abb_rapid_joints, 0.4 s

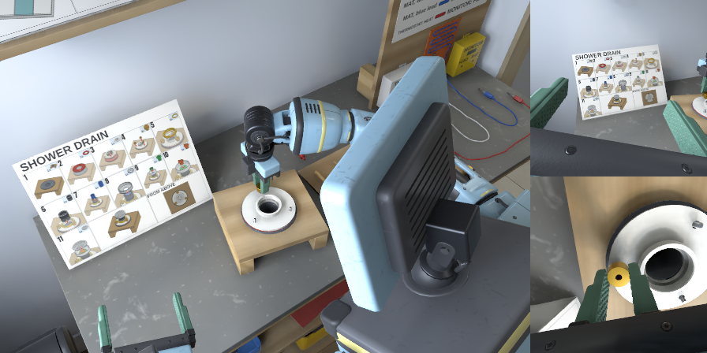R joints 123 11 -88 62 -87 95 152, 614 -67 962, 0 -1 -100, -98 18 0, 24. L joints 35 47 47 143 -102 71 -7, 414 373 1180, 93 -36 -7, -36 -88 -29, 110. Torso joints 388. Base. Camera 18 448 1910, 49 -43 -76, -67 -74 -1
T_ROB_R: MoveAbsJ [122.9,10.9,-88.4,62.0,-87.4,94.6,151.6], vmax, fine, tool0;
T_ROB_R: g_MoveTo 23.8;
T_ROB_L: MoveAbsJ [35.0,47.3,47.5,143.3,-101.5,71.3,-7.2], vmax, fine, tool0;
T_ROB_L: g_MoveTo 110.0;
Set_torso [387.7];
Set_base [0.0,0.0,0.0];

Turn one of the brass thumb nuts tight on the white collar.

T_ROB_R: MoveAbsJ [123.0,10.8,-88.5,62.1,-87.4,94.6,157.8], vmax, fine, tool0;
T_ROB_R: g_MoveTo 0.0;
T_ROB_L: MoveAbsJ [35.0,47.3,47.6,143.3,-101.4,71.3,-7.2], vmax, fine, tool0;
Set_base [0.0,-0.1,0.0];
